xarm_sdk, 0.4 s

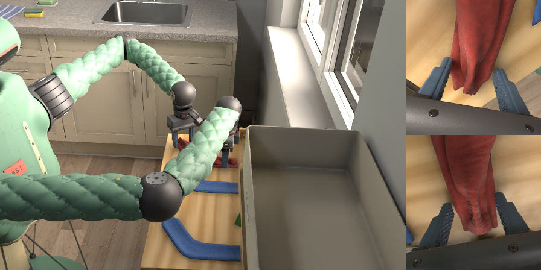R 644 417 22, 0 0 -100, -25 97 0, 56. L 469 468 22, 1 0 -100, -69 -72 0, 56. Camera 897 -750 933, -23 79 -56, 96 29 3
right.set_servo_cartesian([644.2, 417.1, 22.4, -179.9, 0.2, -165.6])
right.set_gripper_position(435)
left.set_servo_cartesian([468.5, 468.2, 22.3, -179.8, -0.2, -43.6])
left.set_gripper_position(435)

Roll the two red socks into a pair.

right.set_servo_cartesian([644.9, 417.1, 56.3, -179.9, 0.1, -165.8])
right.set_gripper_position(378)
left.set_servo_cartesian([467.4, 469.2, 59.9, -179.9, -0.2, -43.3])
left.set_gripper_position(466)
